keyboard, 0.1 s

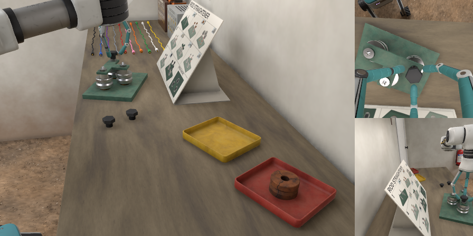R -234 351 1200, 0 100 0, 27 0 96, 43, tips 0 -28 199, 24 14 199, -24 14 199. Base. Camera 465, 0 46 89, 100 0 0

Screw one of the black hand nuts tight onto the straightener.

> x9
